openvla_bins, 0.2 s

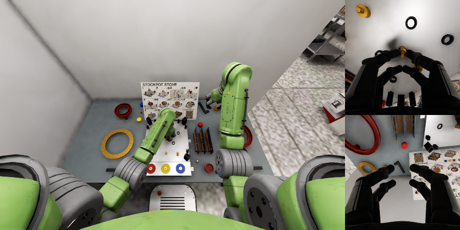R 231 -57 657, 2 32 95, -100 -6 4, 30, tips 18 -23 146, 18 23 147, -18 23 147, -18 -23 147. L -30 148 834, 0 58 82, -71 -58 40, 10, tips 18 13 146, 18 -14 146, -18 -6 143, -18 7 143. Base. Head 0 55. Camera 828, 0 -57 -82

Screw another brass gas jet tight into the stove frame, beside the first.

128 128 128 128 128 128 61 128 128 128 128 128 128 128 128 128 128 128 128 131 132 125 128 178 197 0 128 128 128 128 128 128 128 128 128 128 128 128 128 128 128 128 128
